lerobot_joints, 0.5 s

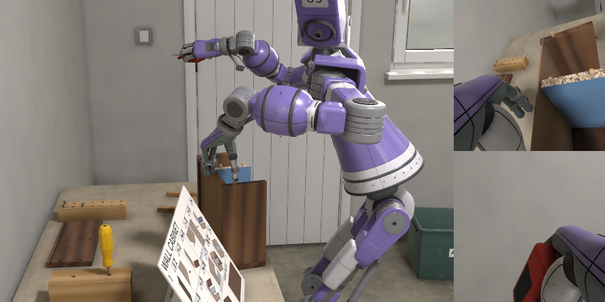R joints 70 59 -21 130 24 -76 -20, 556 -326 451, 67 -65 -34, 73 66 16, 33, tips -4 21 121, 21 65 124, 3 74 126, -16 67 122. L joints 120 110 -91 125 104 -65 -22, 324 380 261, -9 3 -100, -81 58 9, 77, tips 14 -1 125, 24 -93 126, 7 -93 126, -10 -40 66. Torso joints 446. Base. Camera 66 1885 791, 15 -94 -29, -99 -16 -1
{"right_j1.pos": 69.5, "right_j2.pos": 58.7, "right_j3.pos": -21.0, "right_j4.pos": 129.7, "right_j5.pos": 23.6, "right_j6.pos": -76.1, "right_j7.pos": -20.4, "right_grip.pos": 34, "right_thumb_x.pos": -3.5, "right_thumb_y.pos": 21.4, "right_thumb_z.pos": 121.0, "right_index_x.pos": 21.2, "right_index_y.pos": 65.1, "right_index_z.pos": 124.4, "right_middle_x.pos": 3.5, "right_middle_y.pos": 73.8, "right_middle_z.pos": 126.2, "right_ring_x.pos": -15.9, "right_ring_y.pos": 67.1, "right_ring_z.pos": 121.7, "left_j1.pos": 119.9, "left_j2.pos": 109.9, "left_j3.pos": -91.4, "left_j4.pos": 125.0, "left_j5.pos": 103.9, "left_j6.pos": -65.2, "left_j7.pos": -22.0, "left_grip.pos": 81, "left_thumb_x.pos": 14.3, "left_thumb_y.pos": -0.7, "left_thumb_z.pos": 124.6, "left_index_x.pos": 24.0, "left_index_y.pos": -93.4, "left_index_z.pos": 125.7, "left_middle_x.pos": 6.7, "left_middle_y.pos": -92.8, "left_middle_z.pos": 125.6, "left_ring_x.pos": -10.0, "left_ring_y.pos": -40.2, "left_ring_z.pos": 66.0, "t1.pos": 445.6, "forward.pos": 0.0, "left.pos": 0.0, "turn_left.pos": 0.0}

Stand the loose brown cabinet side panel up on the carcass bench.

{"right_j1.pos": 69.8, "right_j2.pos": 58.5, "right_j3.pos": -21.1, "right_j4.pos": 129.6, "right_j5.pos": 23.7, "right_j6.pos": -76.3, "right_j7.pos": -20.5, "right_grip.pos": 19, "right_thumb_x.pos": 11.0, "right_thumb_y.pos": 69.5, "right_thumb_z.pos": 100.9, "right_index_x.pos": 19.9, "right_index_y.pos": 40.2, "right_index_z.pos": 113.4, "right_middle_x.pos": 4.6, "right_middle_y.pos": 55.8, "right_middle_z.pos": 120.1, "right_ring_x.pos": -13.0, "right_ring_y.pos": 61.0, "right_ring_z.pos": 119.9, "left_j1.pos": 119.3, "left_j2.pos": 103.5, "left_j3.pos": -84.0, "left_j4.pos": 123.2, "left_j5.pos": 101.6, "left_j6.pos": -67.8, "left_j7.pos": -9.7, "left_grip.pos": 100, "left_thumb_x.pos": 15.2, "left_thumb_y.pos": 12.2, "left_thumb_z.pos": 122.7, "left_index_x.pos": 24.0, "left_index_y.pos": -105.8, "left_index_z.pos": 124.8, "left_middle_x.pos": 6.7, "left_middle_y.pos": -106.8, "left_middle_z.pos": 125.6, "left_ring_x.pos": -10.0, "left_ring_y.pos": -40.1, "left_ring_z.pos": 65.7, "t1.pos": 445.8, "forward.pos": 0.0, "left.pos": 0.1, "turn_left.pos": 0.0}
